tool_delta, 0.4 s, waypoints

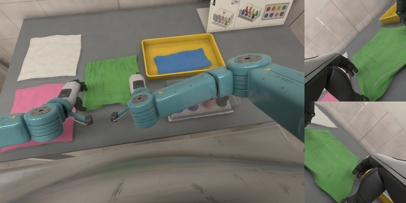R -57 508 272, -3 97 23, -14 -23 96, 64, tips 13 3 124, 21 81 125, 4 81 125. L -262 508 243, -3 97 23, 14 23 -96, 63, tips 13 -4 124, 21 -81 125, 4 -82 125. Base. Head -9 66. Camera 544, 0 91 41, 100 0 0

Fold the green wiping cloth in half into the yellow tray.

R505572517522500496491t502509501i500500500m500500500 L509434515477500496493t502493500m500500500 B500500500 E500500
